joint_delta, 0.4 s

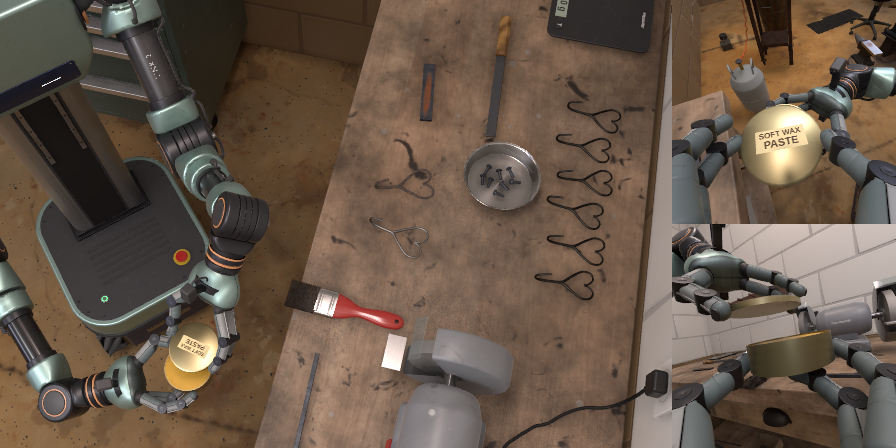R joints 35 -6 45 106 -70 -8, 665 32 99, 33 90 28, 94 -30 -14, 51, tips 0 -38 145, 12 51 146, -12 10 141. L joints 42 -3 88 39 -98 38, 657 61 167, 37 -66 -65, -92 -38 -13, 79, tips 0 44 145, 12 -58 146, -12 -48 148. Torso joints 689. Camera 1075 105 1386, -36 20 -91, 51 86 -2

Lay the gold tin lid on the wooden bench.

R500500501500500500485t500524494i500467496m500500500 L465639537627482505485t500482497i500500500m500527497
